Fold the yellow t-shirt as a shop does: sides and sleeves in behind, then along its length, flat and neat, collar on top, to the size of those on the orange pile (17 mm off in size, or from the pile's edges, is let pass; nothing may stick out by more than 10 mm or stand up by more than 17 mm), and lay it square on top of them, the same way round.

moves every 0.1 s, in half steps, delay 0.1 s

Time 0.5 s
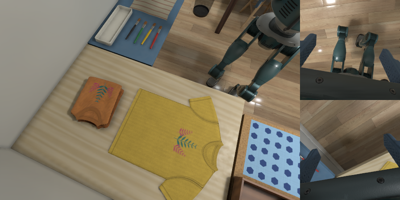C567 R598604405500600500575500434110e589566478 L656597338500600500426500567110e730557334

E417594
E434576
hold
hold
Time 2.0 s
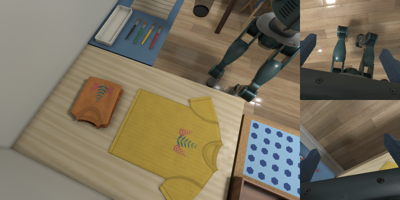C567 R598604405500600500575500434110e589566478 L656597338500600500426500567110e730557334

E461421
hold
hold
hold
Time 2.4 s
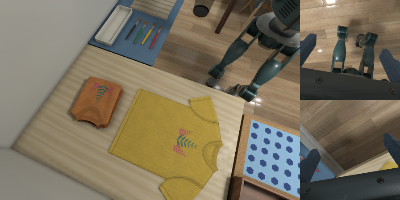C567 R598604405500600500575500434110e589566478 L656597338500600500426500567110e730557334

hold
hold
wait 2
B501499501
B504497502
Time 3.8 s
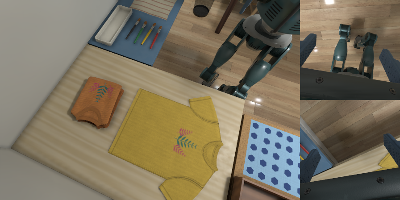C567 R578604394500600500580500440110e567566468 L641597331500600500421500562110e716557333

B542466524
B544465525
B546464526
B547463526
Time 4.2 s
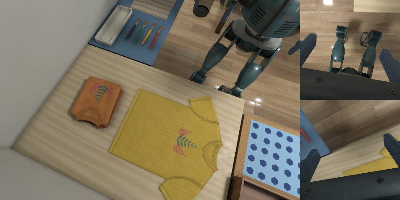C567 R558604381500600500584500445110e542566454 L625597323500600500417500556110e701557330

B548462527
B547462526
B546463526
B544465525
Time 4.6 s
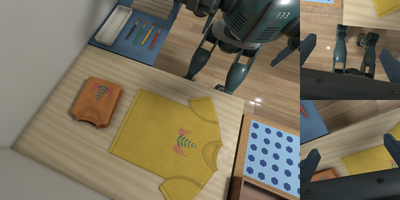C567 R537604366500600500588500452110e515566437 L608597313500600500413500549110e684557326

B541467524
B539469522
B536471520
B532474517
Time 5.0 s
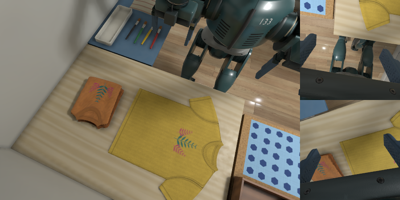C567 R520604351500600500591500458110e493566420 L595597303500600500410500543110e668557321

B527478515
B522482513
B517486511
B513489507
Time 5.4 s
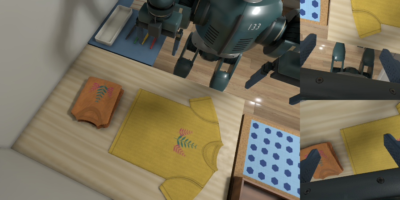C567 R510604340500600500593500462110e478566407 L587597296500600500408500539110e658557317

B508494504
hold
hold
hold
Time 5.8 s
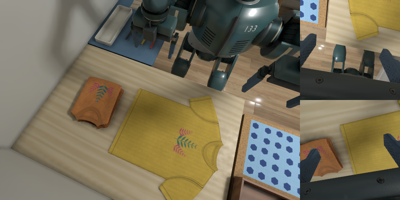C567 R507604338500600500593500463110e474566403 L584597294500600500408500538110e655557316

hold
hold
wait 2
E512508
E538525
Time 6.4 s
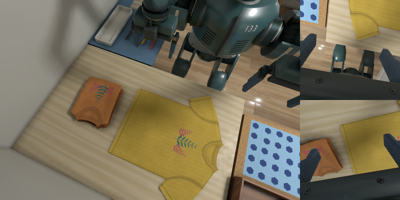C567 R507604338500600500593500463110e474566403 L585597294500600500408500538110e656557316

E571545
E594560
E596562
E576549
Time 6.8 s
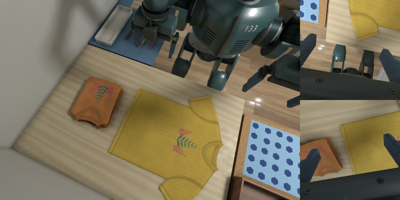C567 R507604338500600500593500463110e474566403 L585597294500600500408500538110e656557316

hold
hold
hold
hold
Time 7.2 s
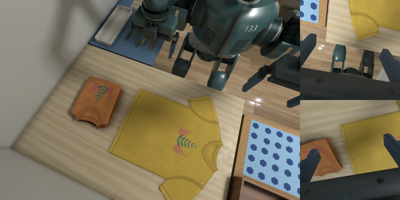C567 R507604338500600500593500463110e474566403 L585597294500600500408500538110e656557316

hold
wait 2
R500498500 L500498500
R500488500e500488500 L500488500e500488500
R500474500e500474500 L500474500e500474500
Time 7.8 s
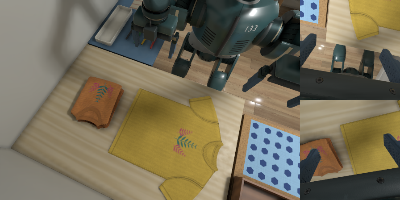C567 R507604338500600500593500463110e474566403 L585597294500600500408500538110e655557316

R500462500e500462500 L500462500e500462500
R500454500e502458499 L500454500e498458501
R500450500e502456499 L500450500e498456501
R500450500e502456499 L500450500e498456501
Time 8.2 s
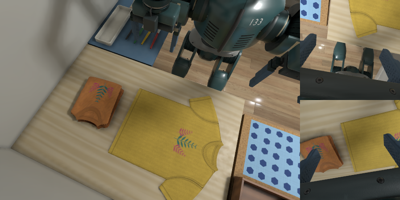C567 R507595338500600500593500463110e474559403 L585588294500600500408500538110e655550316

R500454500e500456500 L500454500e500458500
R500460500e500458500 L500460500e500458500
R500460500e500458500 L500460500e500458500
R500460500e500458500 L500460500e500458500
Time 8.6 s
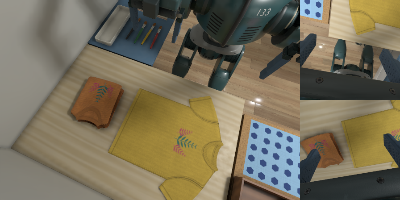C567 R507585338500600500593500464110e474550403 L585578294500600500408500538110e655540316

R500458500e500458500 L500458500e500458500
R500458500e500458500 L500458500e500458500
R500460500e500458500 L500460500e500458500
R500460500e500460500 L500460500e502460499
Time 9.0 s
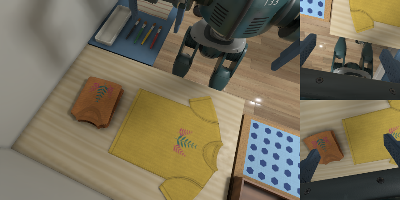C567 R507576338500600500593500463110e474541403 L585569294500600500408500538110e655531316

R500464500e498460501 L500464500e502460499
R500472500e496462501 L500472500e503460498
R500484500e497476500 L500484500e503476498
L500496500
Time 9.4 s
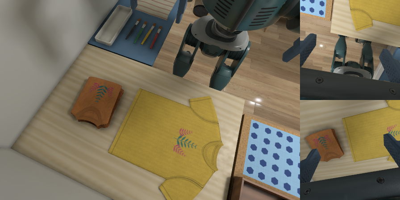C567 R507569338500600500593500463110e474532403 L585562294500600500408500538110e655523316

hold
hold
hold
R499500498 L499500498
R490506483500506500500 L495506486500494500500
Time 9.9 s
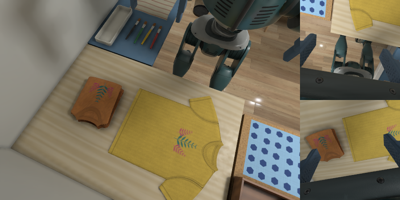C567 R507569338500600500593500463110e474531403 L585562294500600500408500538110e656522315

R480512465500514500493 L488514469500486500493
R469520444500522500500 L482528451500478500500
R461528430500528500491e510496456 L475536439500472500489
R458534426500532500500e512496452 L476540436500468500500
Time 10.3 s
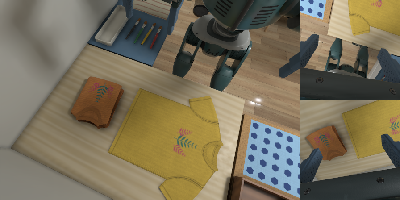C567 R503572329500600500588499453099e474532399 L582566287500600500404500527099e652523313

R460534428498532501496e511502450 L476544436500468500496
R462538431498532501500e509508448 L476546441500468500500
R463540433500530500495e505516446 L476548443497468500496
R464542437500530500500e504520448 L480550445497470500500
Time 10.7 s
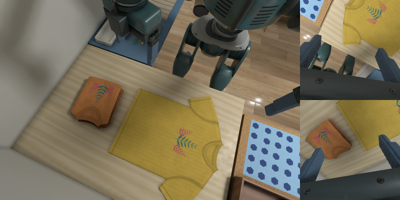C567 R494580314500600500574500433090e476532388 L576576274500600500400500503091e644527308

R465546439498532501496e502526449 L481550447500470500495
R467548442498532501500e503528450 L481552450500468500500
R470548445498530501496e503532450 L480554453498468501496e468538474
R472550448498530501500 L481556457498470501500e473540473
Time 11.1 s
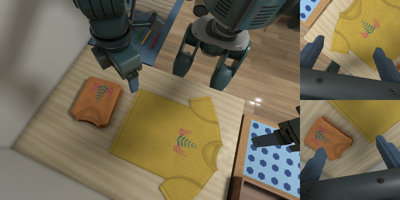C567 R487590301500600500557500418082e477537377 L572587263500600500402500480082e636532304

R475552452500532500495e504534455 L484558457500470500495e471540477
R474554455500532500500e505536456 L484560462500468500500e475544476
R476558458498530501496 L486562463498468501496e478546477
R480558463500530503500 L487562465498470501500
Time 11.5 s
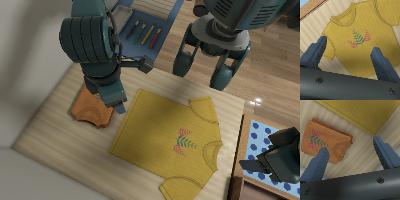C567 R481602291501600500536500407073e478545367 L568600254500600500409500458073e630541298

R481558464498530501495 L489562468499470498495
R484560467500532500500 L487564472500468500500
R484562472500532500496 L488566474498468501496e480548483
R487562475498530501500 L491566477498470501500e484548485
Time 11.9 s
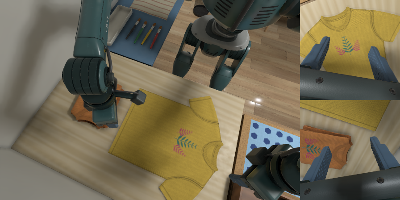C567 R477615283500600501514501401064e481552359 L566613247500600500422500438064e624551295

R489562478498530501496e502544479 L493566480500470500496
R491564482498530501500 L493568483500470500500
R492566486500528500497 L495570486500470500497
R495570486500526500500 L496572488498474501500
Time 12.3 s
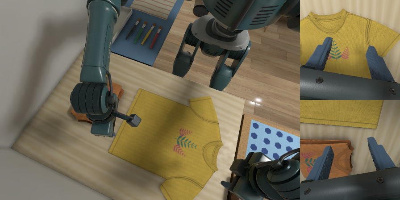C567 R475626279500600500494500400059e482561353 L564626243500600500436500424059e620561292

R496574488500524500496 L496574488497478500497e488552494
R497580490498522501500 L496580491499478498500
R497582492498520501500e503556488 L495584494500480500497
R496576495500518500500 L498576494500482500500
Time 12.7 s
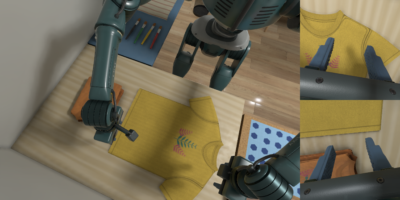C567 R474645276500600500474500403052e484570349 L563644241500600500452500412050e617572291

R498566497500516500497 L499564496500484500500
R500548497500512500500 L499548498498488501500
R500532500498508501500 L499532498498492501500
R500514500 L500514500
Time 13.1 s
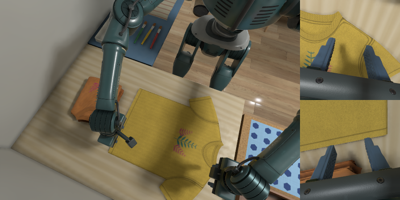C567 R474657276500600501464501407049e486580347 L563657240500600500462500408050e613581292

R500504500 L500504500
hold
hold
hold
R499504498 L498504501
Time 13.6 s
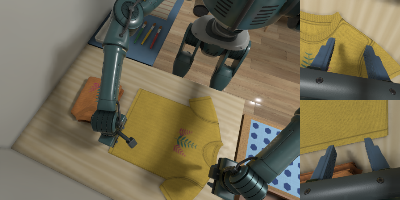C567 R474659276500600500463500407049e486581347 L563658240500600500463500407050e613582292

R499508498 L496508501
R500510497502500499500 L494512499
R499510498 L494510499
R500510500 L497510500
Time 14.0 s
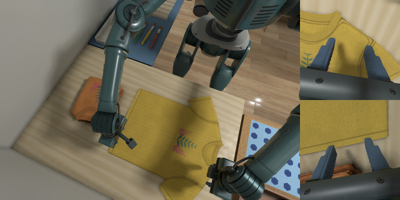C567 R474660275500600500463500407049e487583346 L562660240500600500463500407050e612584293

R499510498 L497510500
R500510497 L497512500
R502510499 L497512500
R500510500 L497510500
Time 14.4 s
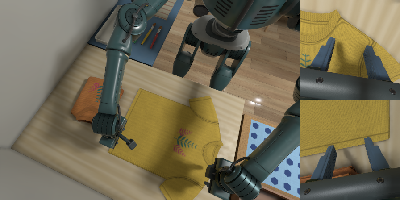C567 R474662275500600500463501407049e488585345 L561662240500600500463500407050e610586294

R499510498 L498510501
R499510498 L498510501
R500510500 L499510498
R500512500 L499510498
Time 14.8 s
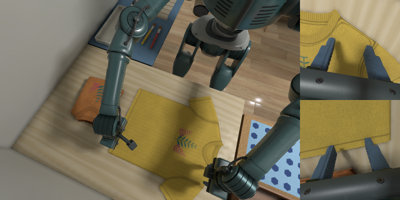C567 R474664275500600500463500407049e489587344 L561665240500600500463500407050e609588295

R500512500 L500512500
R500510500 L500512500
R500510500 L500512500
R500512500 L500510500
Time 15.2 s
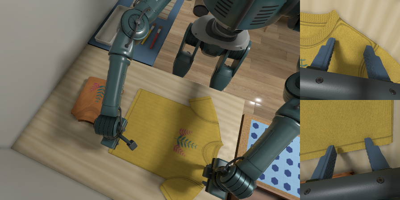C567 R474667275500600500463500407049e490588344 L561667240500600500463500407050e607591296

R500512500 L500510500
R500510500 L500512500
R500510500 L500512500
R500510500 L500510500
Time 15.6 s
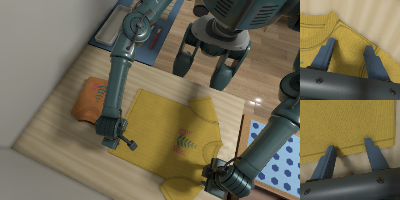C567 R474669275500600500463500407049e491590344 L561670240500600500463500407050e606593297

R500512500 L500510500
R500512500 L500512500
R500512500 L500512500
R500510500 L501510502
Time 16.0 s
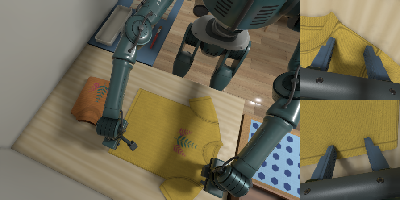C567 R474672275500600500463501407049e493592343 L561672240500600500463500407050e604596298

R500500500 L500500500500500500497
L500500500500500500490
L499500498500500500490
L502500499500500500509
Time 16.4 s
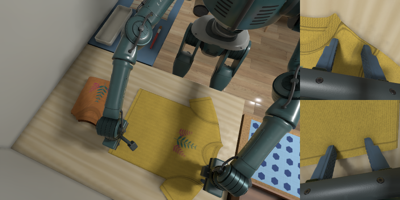C567 R474672275500600500463500407049e493593343 L561672240500600500463500407040e604596298

hold
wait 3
R500502500 L500502500
R500504500 L500504500
R500506500 L500506500
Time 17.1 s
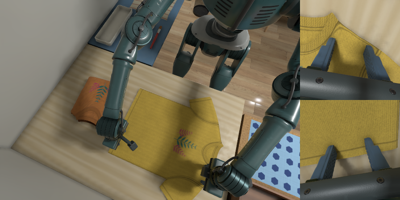C567 R474672275500600500463500407049e493593343 L561672240500600500463500407050e604596299

L500508500
R500506500
R500508500500500500495 L500508500500500500495
hold
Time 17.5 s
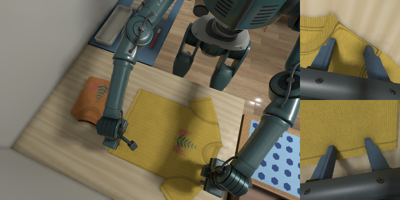C567 R474672275500600500463500407049e493593343 L561672240500600500463500407050e602598300

hold
hold
R500508500502500499495 L500508500499500498495
hold
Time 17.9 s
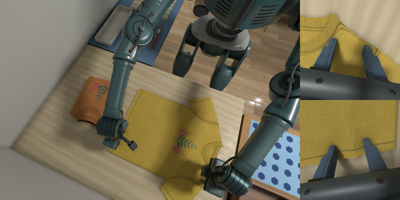C567 R474672275500600500463500407045e493593343 L561672240500600500463500407045e602597299

hold
L499506498
hold
L499508498
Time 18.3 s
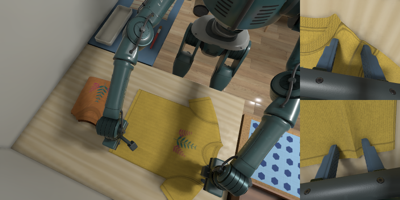C567 R474672275500600500463500407040e494593343 L561672240500600500463500407040e603597299

hold
L500508500
hold
R501510502
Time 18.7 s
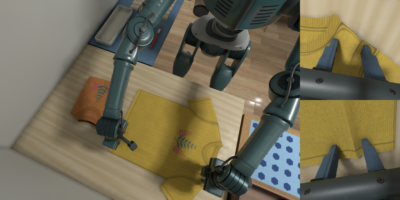C567 R474672275500600500463500407040e494593343 L561672240500600500463500407040e603597299

hold
R501508502
hold
hold
hold
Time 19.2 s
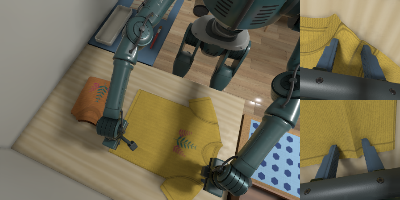C567 R474672275500600500463500407040e493593343 L561672240500600500463500407040e603597299

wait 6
R501510502
hold
R501508502
hold
hold
hold
R501510502
hold
R501508502
hold
L500510500
hold
R501510502 L500508500
hold
hold
R501508502
hold
hold
hold
hold
R501510502 L500510500
hold
R501508502 L500508500
hold
R501510502
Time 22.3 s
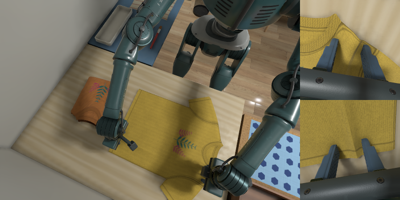C567 R474672275500600500463500407040e493593343 L561672240500600500463500407040e603597299

hold
R501508502
L500510500
hold
R501510502500500500495 L500508500500500500494
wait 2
